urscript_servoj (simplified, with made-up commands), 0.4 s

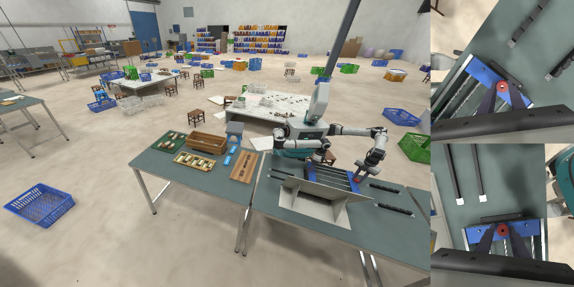R joints 104 24 -86 106 -74 97 -147, 381 -60 72, -2 -3 -100, -76 65 0, 40. L joints 118 38 -111 87 -68 88 159, 506 220 72, 0 0 -100, 91 41 0, 31. Torso joints 260. Base. Camera 1275 -834 1007, -80 1 -59, 2 100 -1
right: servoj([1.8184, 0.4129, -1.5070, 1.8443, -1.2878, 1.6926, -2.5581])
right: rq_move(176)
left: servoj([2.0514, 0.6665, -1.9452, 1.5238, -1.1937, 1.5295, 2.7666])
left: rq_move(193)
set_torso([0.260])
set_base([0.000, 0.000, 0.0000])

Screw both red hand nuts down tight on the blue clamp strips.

right: servoj([1.7945, 0.4300, -1.4741, 1.8797, -1.3221, 1.6933, -2.8083])
right: rq_move(216)
left: servoj([2.0477, 0.6665, -1.9465, 1.5242, -1.1943, 1.5253, 2.7662])
left: rq_move(215)
set_base([0.000, 0.000, -0.0003])
